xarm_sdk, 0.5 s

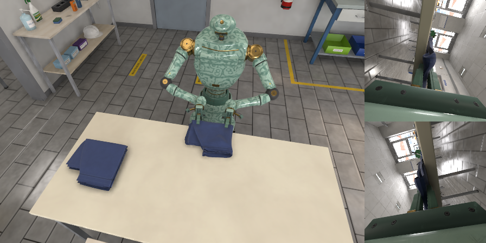R 621 -65 13, 99 11 -3, -3 0 -100, 11. L 610 122 7, 100 -9 -4, 4 -3 100, 11. Base. Camera 1558 68 1106, -64 -17 -75, -22 97 -3
right.set_servo_cartesian([621.5, -65.4, 12.7, -91.8, 0.4, -83.5])
right.set_gripper_position(84)
left.set_servo_cartesian([609.5, 121.8, 7.2, 92.2, -1.5, 84.8])
left.set_gripper_position(86)
base.move(0.0, 0.0, 0.0)

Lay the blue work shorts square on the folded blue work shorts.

right.set_servo_cartesian([627.5, -65.3, 55.9, -97.8, 0.5, -83.8])
right.set_gripper_position(42)
left.set_servo_cartesian([615.8, 123.1, 49.9, 97.8, -0.1, 84.8])
left.set_gripper_position(43)
